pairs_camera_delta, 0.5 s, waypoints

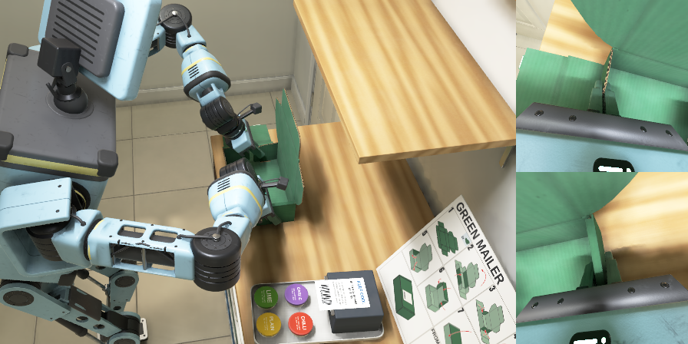R 46 120 1477, 45 54 71, 19 72 -66, 14. L 5 -57 1615, 54 48 69, 20 72 -66, 2. Base. Camera 1188, 1 -68 -73

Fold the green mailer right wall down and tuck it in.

R: position x=-1 y=+12 z=+11 rotation rx=+0.4 ry=+0.4 rz=-1.4 | L: position x=+0 y=+1 z=+3 rotation rx=+0.0 ry=-0.4 rz=+0.1 grip=-2 | base forward=+0 left=+0 turn_left=+0.0
